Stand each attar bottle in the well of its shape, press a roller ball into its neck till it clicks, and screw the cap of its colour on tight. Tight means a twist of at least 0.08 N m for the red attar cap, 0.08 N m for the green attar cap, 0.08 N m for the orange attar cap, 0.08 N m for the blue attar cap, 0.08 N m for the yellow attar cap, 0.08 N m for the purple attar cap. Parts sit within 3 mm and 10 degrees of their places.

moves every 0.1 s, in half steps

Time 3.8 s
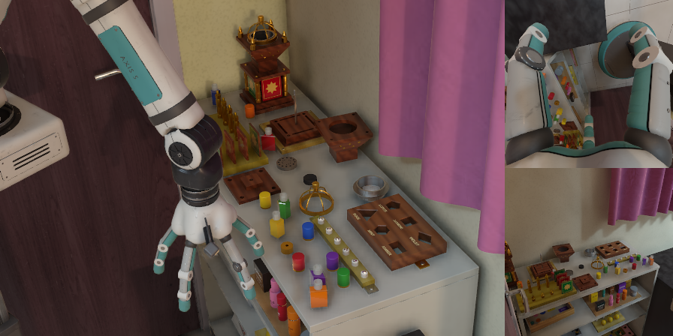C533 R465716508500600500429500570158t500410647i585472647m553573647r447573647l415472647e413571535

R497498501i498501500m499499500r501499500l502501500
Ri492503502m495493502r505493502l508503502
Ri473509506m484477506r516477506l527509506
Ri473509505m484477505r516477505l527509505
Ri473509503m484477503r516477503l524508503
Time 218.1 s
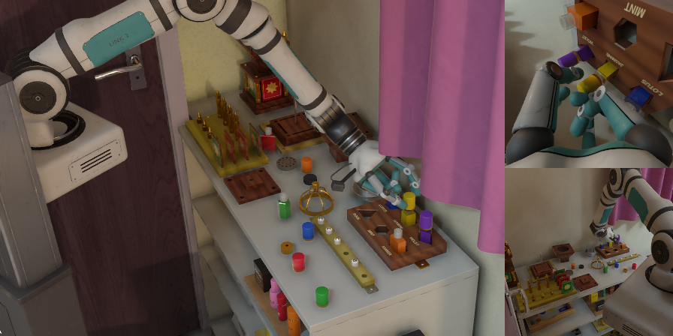C533 R562755599564562455539525589030t500474647i479507587m491486612r485521646l461487646e463635615

R496500492498456493500
R496498492498458493500
R496498492496458492500
R497498495496458492500
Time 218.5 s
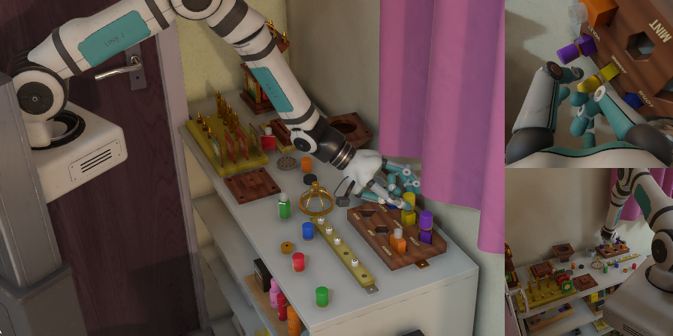C533 R562755598578557476511526596030t500474647i479507587m491486612r485521646l461487646e462631607

R497500495498458493500
R499498496500456494500
R500498494501454496500
R500498494501454498500
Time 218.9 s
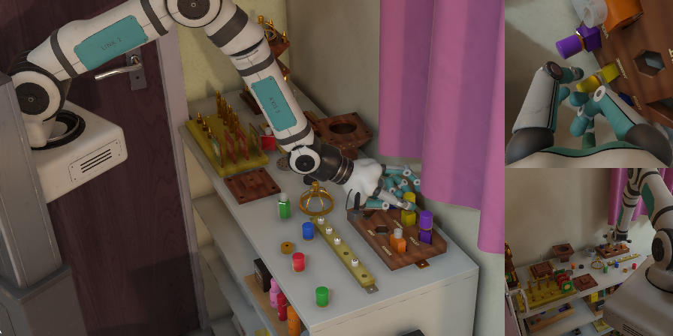C533 R562755598584555502481526595030t500474647i479507587m491486612r485521646l461487646e463630597

R500496494500456500500
R500496494500456500500
R502496494501454498500
R502498494501454498500
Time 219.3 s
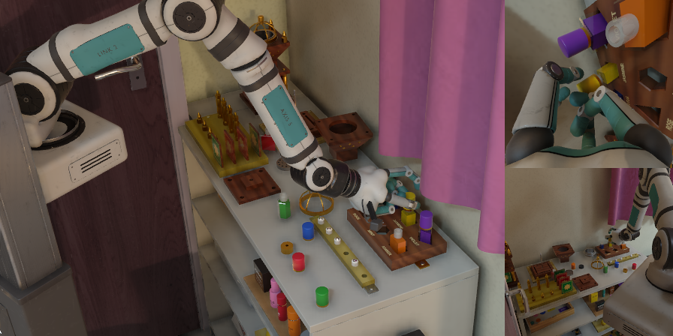C533 R562755597579555529451526583030t500474647i479507587m491486612r485521646l461487646e463632587

R502496494500452500500
R504496495501450498500
R502498494503450497500
R502498494506448496500
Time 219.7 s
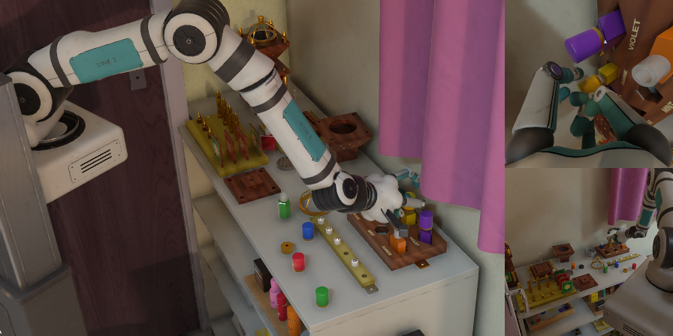C533 R563755597564553556425526561030t500474647i479507587m491486612r485521646l461487646e464638577

R504498495506446494500
R504500495509446492500
R501500496508452494500
R501500498506464496500
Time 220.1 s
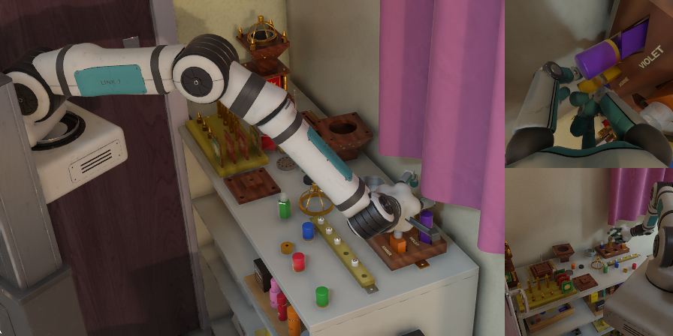C533 R564755596541547578409527532030t500474647i479507587m491486611r485521646l461487646e467654570

R501498498503478497500
R498498499501490498500
hold
hold
hold
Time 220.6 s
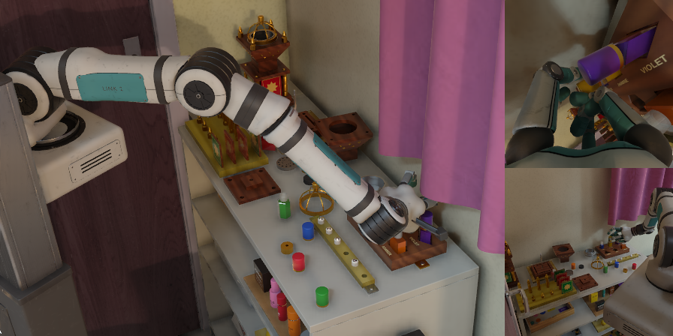C533 R564755596536546581407528525030t500474647i479507587m491486611r485521646l461487646e467660569

Rt500510500r506492500
hold
hold
Rt500505499r504494499
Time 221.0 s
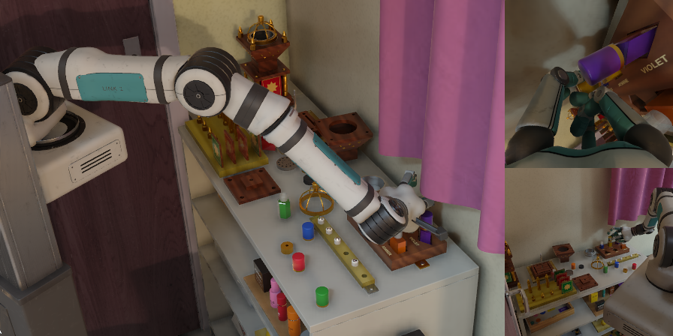C533 R564755596536546581407528525022t500481648i479507587m491486611r488517648l461487646e467660569

Rt500508498r507490497
Rt500511496r508488495
Rt500513494r510486492
Rt500515491r511484490
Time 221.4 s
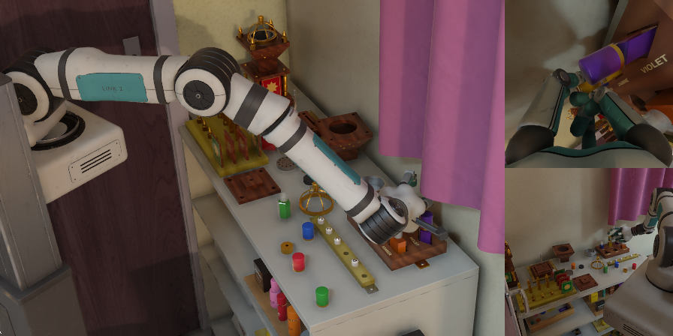C533 R564755596536546581407528525020t500483648i479507587m491486611r489517649l461487646e467660569

Rt500516489r510483490
hold
R497498501500500500500
hold
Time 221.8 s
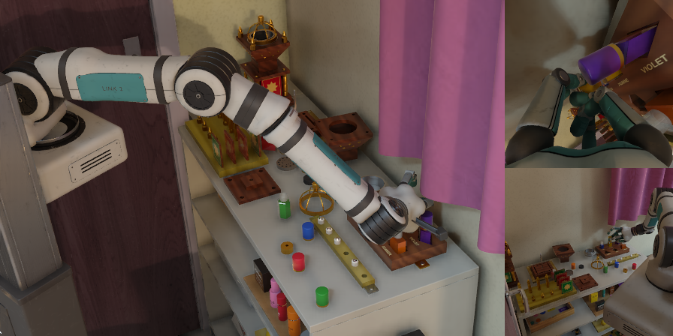C533 R564755596536546581407527525019t500485645i479507587m491486611r489519650l461487646e467660569

hold
R497498501500508500500
R496498501497518501500
R492496504495530503500
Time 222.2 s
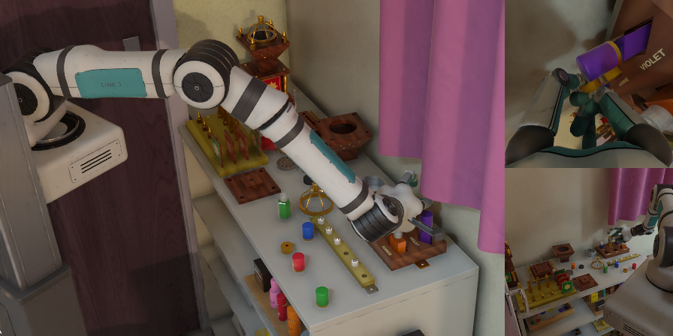C533 R564755596543547577410527534019t500486645i479507587m491486611r489519650l461487646e467656569

R492496506492540504500
R492496506492544504500
R492498506492544504500
R494498504494544504500
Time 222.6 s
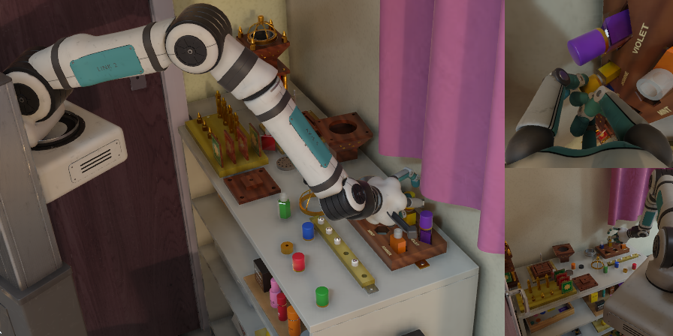C533 R563755597563552557424526560019t500486645i479507587m491486611r489519650l461487646e465642574

R494498506496544505500
R494498506497546503500
R494498506499546502500
R494498506500544500500
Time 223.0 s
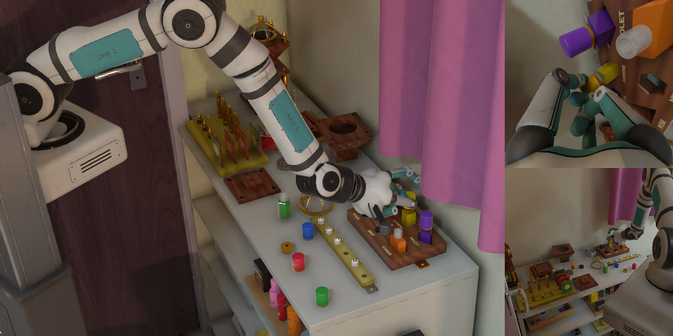C533 R562755597577554533447525581019t500486645i479507587m491486611r489519650l461487646e463633583

R496498507498544499500
R497498508498546499500
R497498508500546500500
R497498508500546500500
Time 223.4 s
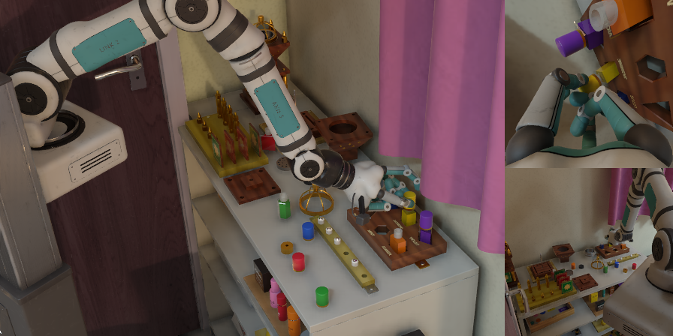C533 R562755598584555506477525594019t500486645i479507587m491486611r489519650l461487646e463630593

R500498506500546500500
R500498506499546502500
R500498506499546504500
R502498507500544506500
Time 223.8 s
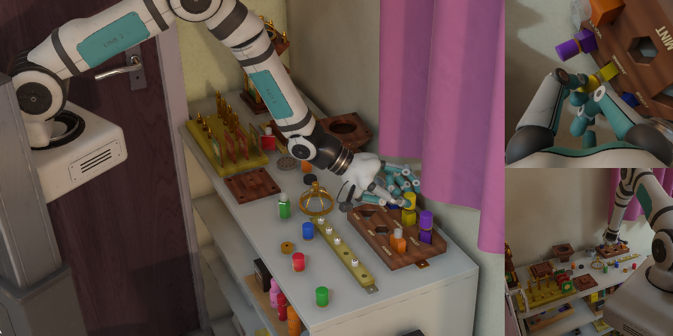C533 R562755599580557479508525596019t500486645i479507587m491486611r488519650l461487646e462630604

R503498505502542507500
R503496505502542507500
R503496505502542507500
R504496506503544505500
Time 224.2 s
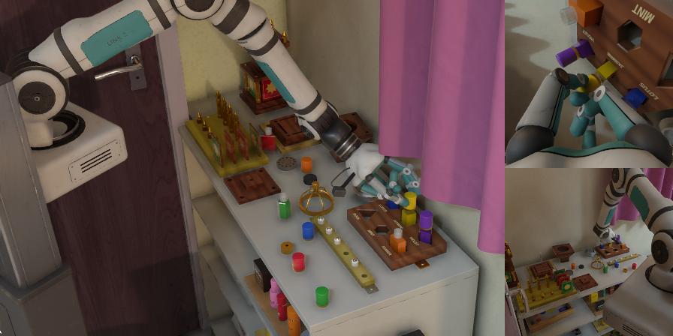C533 R562755599567561457536524590019t500486645i479507587m491486611r488519650l461487646e462633612

R503498503503546503500
R503498505501546503500
R501498503500546500500
R503500503498546499500
